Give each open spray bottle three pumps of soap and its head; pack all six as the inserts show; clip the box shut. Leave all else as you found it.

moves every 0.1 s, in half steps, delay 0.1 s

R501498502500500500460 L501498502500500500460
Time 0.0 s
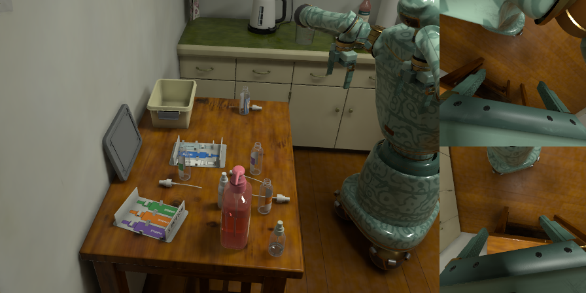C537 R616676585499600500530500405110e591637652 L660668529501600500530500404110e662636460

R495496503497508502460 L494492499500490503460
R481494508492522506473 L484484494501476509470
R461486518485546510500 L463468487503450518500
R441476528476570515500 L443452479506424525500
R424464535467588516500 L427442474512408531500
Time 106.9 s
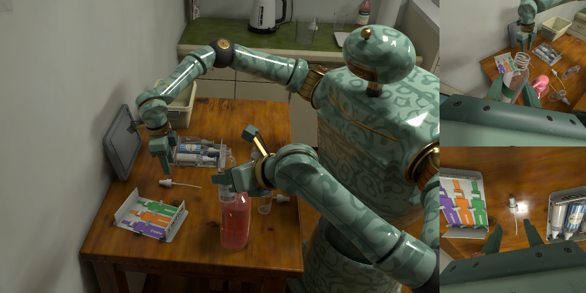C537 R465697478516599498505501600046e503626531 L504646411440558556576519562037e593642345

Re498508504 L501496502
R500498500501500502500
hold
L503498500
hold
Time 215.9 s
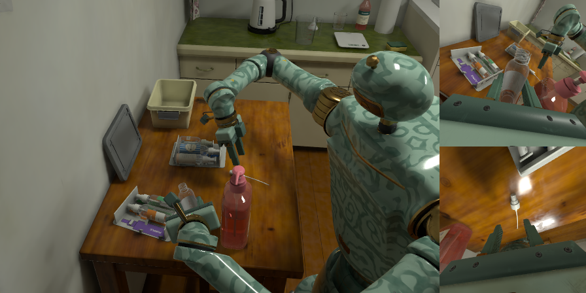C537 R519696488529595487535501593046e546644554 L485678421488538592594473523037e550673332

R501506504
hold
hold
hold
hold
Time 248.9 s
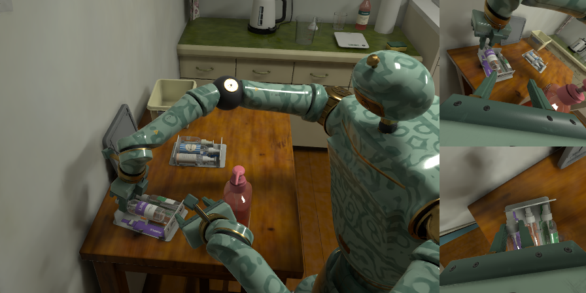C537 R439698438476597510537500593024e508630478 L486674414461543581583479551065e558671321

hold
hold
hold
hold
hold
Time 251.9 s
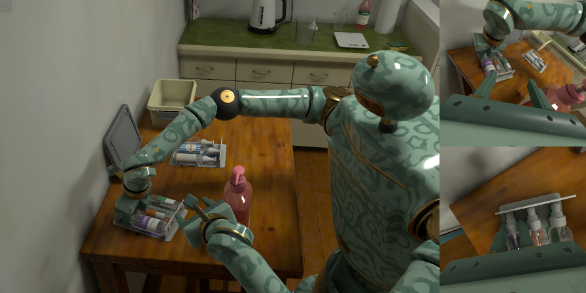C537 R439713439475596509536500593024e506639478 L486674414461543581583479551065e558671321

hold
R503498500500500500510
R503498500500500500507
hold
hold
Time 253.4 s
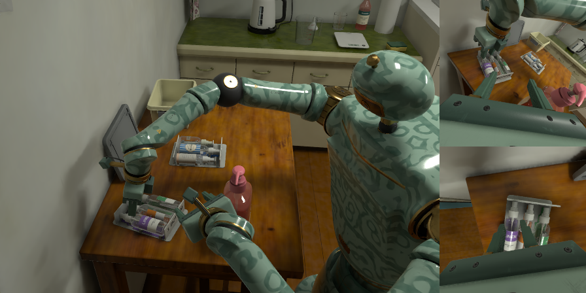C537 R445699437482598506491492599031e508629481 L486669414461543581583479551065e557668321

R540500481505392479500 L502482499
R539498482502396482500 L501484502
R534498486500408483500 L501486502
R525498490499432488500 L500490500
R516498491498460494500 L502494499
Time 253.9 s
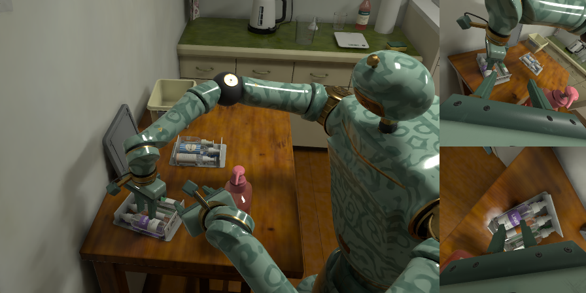C537 R455699432497600501414497552031e508629481 L486665414461543582584479551065e556666321

R508498497499482498500
hold
hold
hold
B501498500
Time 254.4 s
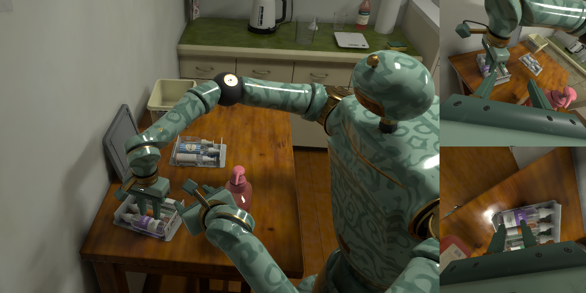C537 R457699431500600500406500535031e508629481 L486665414461543582584479551065e556665321

L501498502 B503493500
B506485500
B510476500
B513469501
B515465501
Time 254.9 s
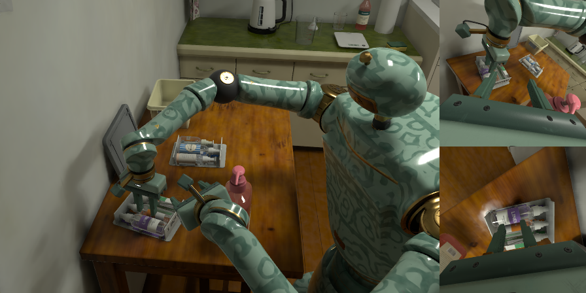C537 R453699436500600500406500535031e504629486 L483664418461543582584479551065e552665326

B515463501
B515464500
B514467500
R502498499 B512473500
B508480500
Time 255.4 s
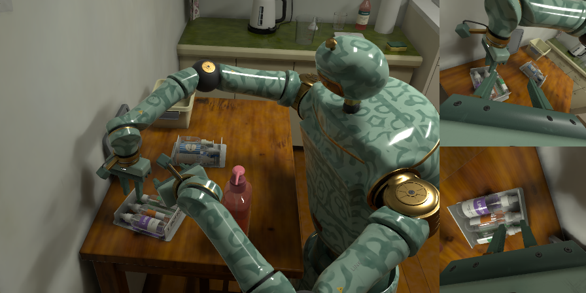C537 R441699452500600500406500535031e492629502 L470664434461543581583479551065e540665341

B505488500
hold
hold
hold
hold
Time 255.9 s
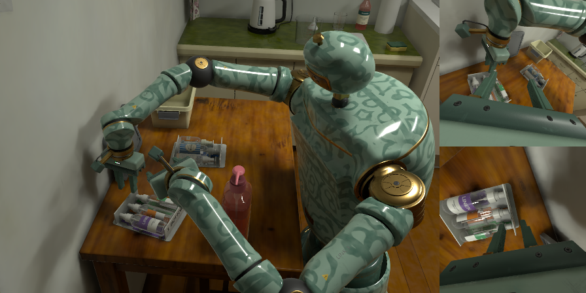C537 R437699456500600500406500535031e488629507 L467664439461543581583479551065e536665346

hold
hold
hold
R501508502500500500483
R501520504
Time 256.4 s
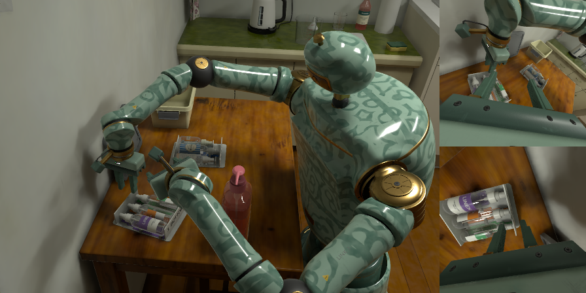C537 R437699456500600500406500535031e488629506 L467664439461543581583479551065e536665346

R502534506
R502542506
R502542503
R501534502
R502522499
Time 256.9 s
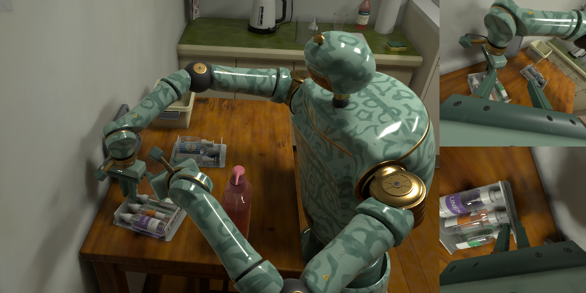C537 R437708457500600500406500535014e487634507 L467664439461543581583479551065e536665346

R502512499
hold
R501500502
hold
hold
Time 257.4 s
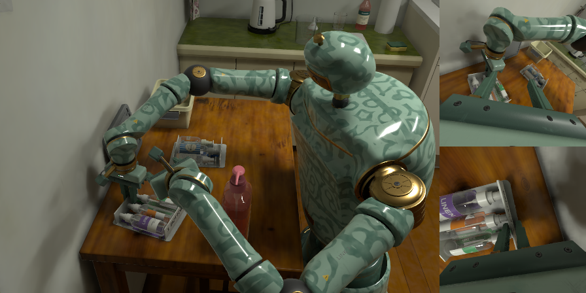C537 R437711457500600500406500535014e487636507 L467664439461543581583479551065e536665346

hold
hold
R502498499500500500486
hold
hold
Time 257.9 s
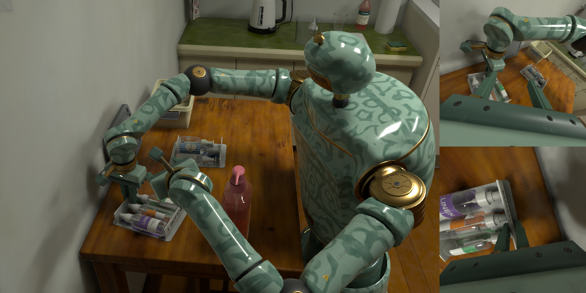C537 R437711457500600500406500535002e487636507 L467664439461543581583479551065e536665346

hold
hold
hold
R501496502 L506494501
R501490502 L512480503
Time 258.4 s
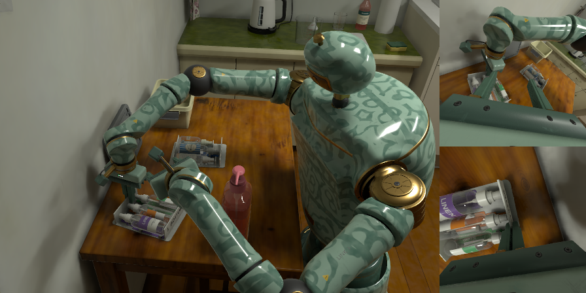C537 R437711457500600500406500535002e487636507 L467664439461543581583479551065e536665346

R503480500 L523458505
R508466501 L540432511
R521454505 L552412514
R544448510 L560400516
R566450517 L562398517
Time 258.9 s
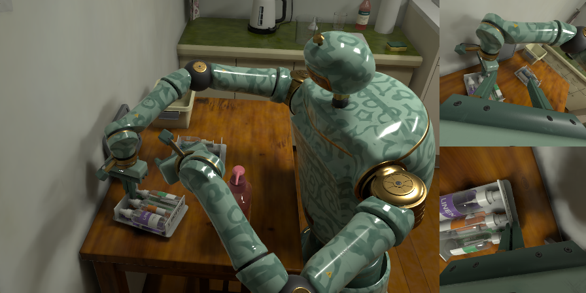C537 R440704458499600500406499535002e488629512 L475649441461543581583479551065e535655344

R581452521 L560402516
R583458519 L552416514
R565470515 L537436510
R540482511 L523460508
R519492506 L510482503
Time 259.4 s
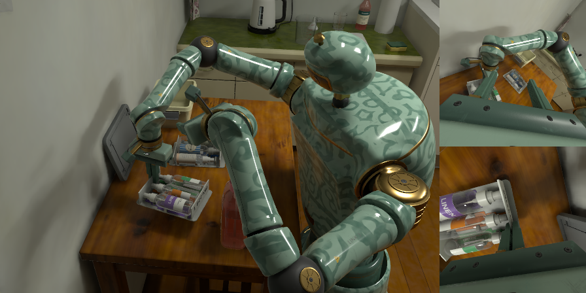C537 R458694463499600500406499535002e492620524 L488628445461543581583479551065e534643345

hold
R502498499499500498500
hold
L503500500
B497496497
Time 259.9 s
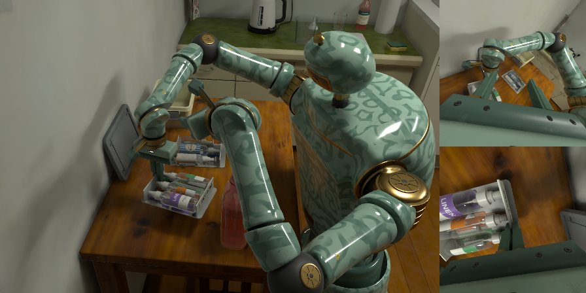C537 R459694463500600500406500535002e492620525 L488627445461543581583479551065e534643345

B492488491
B485477483
B479468476
B475462471
B472459468
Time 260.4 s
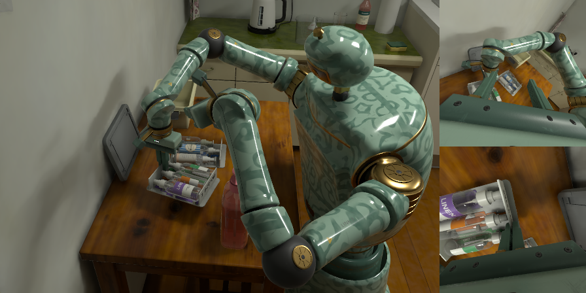C537 R462694479500600500408500539002e498620539 L491627459465543583586479547065e532643358

B472458468
B473460470
B477465474
B482472479
B488482486
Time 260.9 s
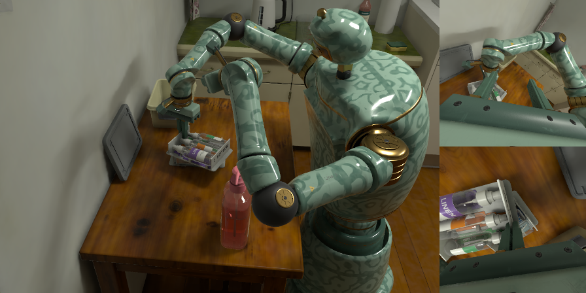C537 R474694519499600500413500549002e516620575 L501627497474543586590479538065e530643390

R500498497 B495492494
hold
hold
hold
hold
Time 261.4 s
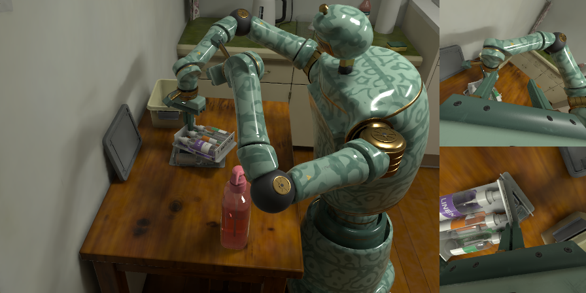C537 R477694527500600500414500551002e520620582 L503627504476543587591479535065e530643397

hold
hold
hold
R501494502
R500482507500506500500
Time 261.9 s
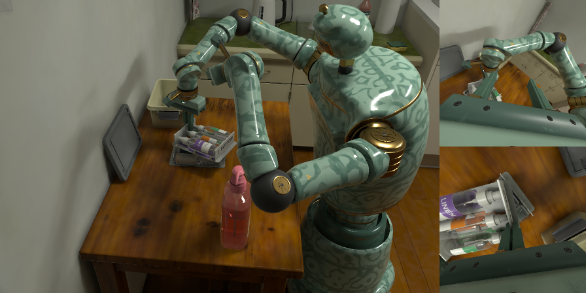C537 R477694527500600500414500551002e521620582 L503627504476543587591479535065e530643397

R498464518500516500500
R495442541499528498500
R491428563499540498500
R487438588499546498500
R484456605500550500500
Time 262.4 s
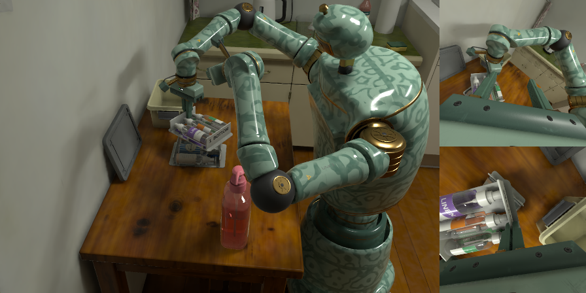C537 R476682537500600500428500569002e527614590 L503627504476543587591479535065e530643397

R481478617500548500500
R480494620500546500500
R480506623502544499500e526526550
R481512622502542499500
R481516622500542500500
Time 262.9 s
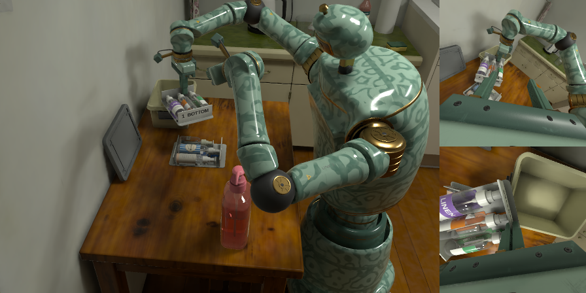C537 R471678565500600500459500591002e533616601 L503627504476543587591479535065e530643397

R481514622500542500500e517532534
R482510619500540500500e511532526
R483508610500538500500
R486502584500530500500
R490496554503520500500
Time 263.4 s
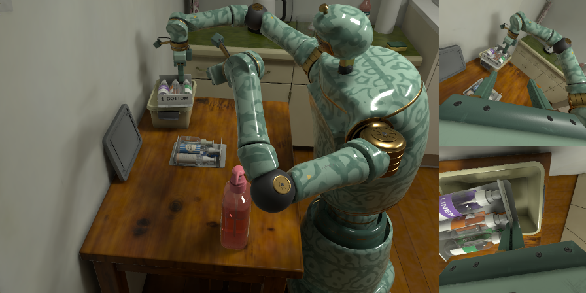C537 R465682596500600499495501600002e536624609 L503627504476543587591479535065e530643397

R496496525503510500500
hold
hold
R502496499498500501500
hold
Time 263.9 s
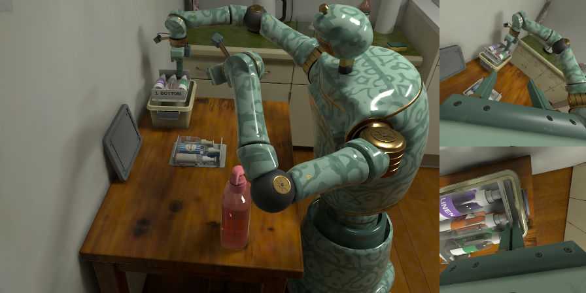C537 R464682603501600500505500600002e536625609 L503627504476543587591479535065e530643397

hold
R500498500
hold
R502498499
hold
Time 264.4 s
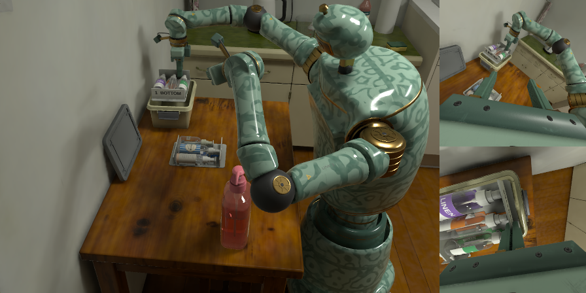C537 R464682603500600500505500600002e536625609 L503627504476543587591479535065e530643397

hold
hold
hold
hold
hold
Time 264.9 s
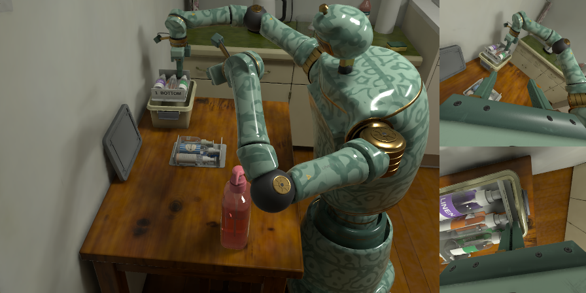C537 R464682603500600500505500600002e536625609 L503627504476543587591479535065e530643397

hold
hold
R502504499
R503514498
R502534496
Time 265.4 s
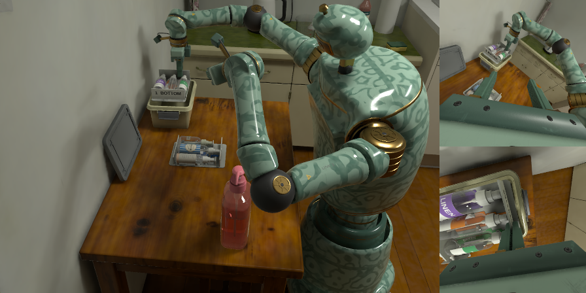C537 R464682603500600500505500600002e536625609 L503627504476543587591479535065e530643397

R502550496500500503500
R503564498
R503568500
R503572500
R502570499
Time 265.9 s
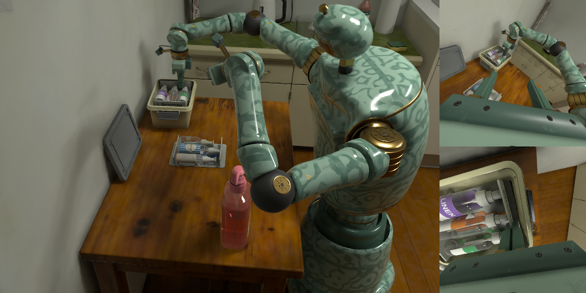C537 R464698602500600500505500600002e535633611 L503627504476543587591479535065e530643397

R502560499
R502546499
R502528499
R502512499
R501506502
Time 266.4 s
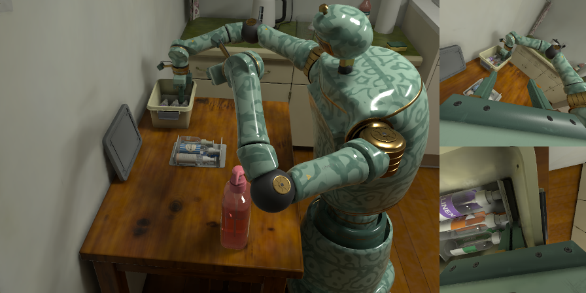C537 R464710602499600500505500600002e534638610 L503627504476543587591479535065e530643397

hold
hold
hold
hold
hold
